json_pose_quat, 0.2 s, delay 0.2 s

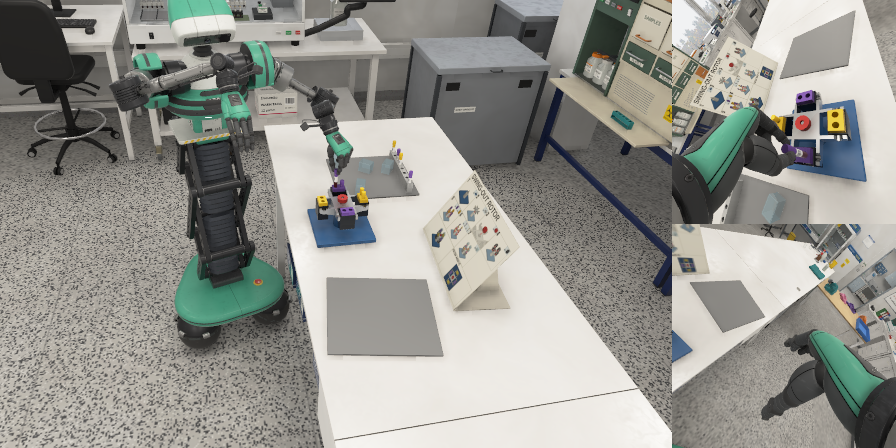R 556 -44 454, 0 0 -100, 100 0 0, 96, tips 15 -12 123, 21 106 124, 4 106 125, -13 107 122, -28 104 102. L 487 322 212, -2 1 -100, -97 -26 2, 4, tips 16 -32 124, 16 -57 126, 7 -45 63, -10 -43 56, -22 -41 51. Base. Camera 1930 -483 1245, -69 39 -61, 46 89 5
{"right": {"position": [0.556, -0.044, 0.454], "rotation": [0.001, 0.707, 0.707, 0.001], "gripper": 0.096, "thumb": [0.015, -0.012, 0.123], "index": [0.021, 0.106, 0.124], "middle": [0.004, 0.106, 0.125], "ring": [-0.013, 0.107, 0.122], "little": [-0.028, 0.104, 0.102]}, "left": {"position": [0.487, 0.322, 0.212], "rotation": [0.003, 0.794, -0.608, -0.009], "gripper": 0.004, "thumb": [0.016, -0.032, 0.124], "index": [0.016, -0.057, 0.126], "middle": [0.007, -0.045, 0.063], "ring": [-0.010, -0.043, 0.056], "little": [-0.022, -0.041, 0.051]}, "base": [0.000, 0.000, 0.000]}

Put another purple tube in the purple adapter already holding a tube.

{"left": {"position": [0.488, 0.323, 0.171], "gripper": 0.000, "thumb": [0.017, -0.044, 0.121], "index": [0.018, -0.045, 0.121], "middle": [0.006, -0.044, 0.063], "little": [-0.021, -0.041, 0.052]}}
